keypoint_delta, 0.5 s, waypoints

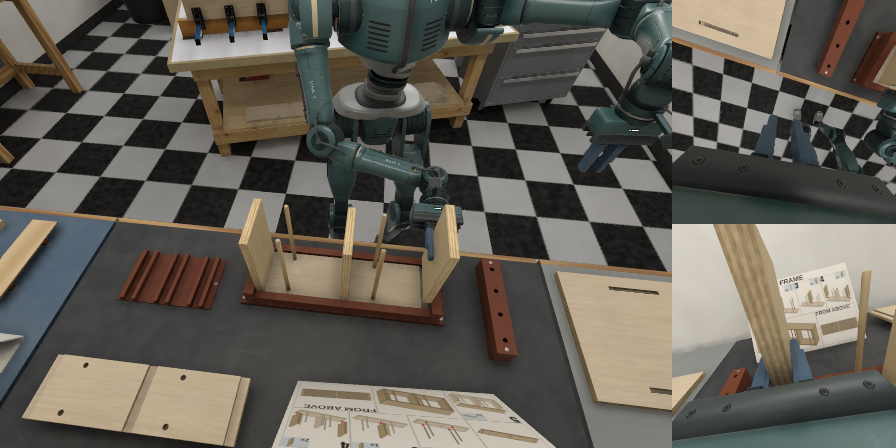R 226 622 387, -11 6 -99, -99 0 11, 18. L 534 482 520, 0 100 0, -100 0 4, 20. Base. Camera 803, 1 80 60, 100 -1 0

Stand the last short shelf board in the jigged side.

R501516501484497501517497497 L500500500
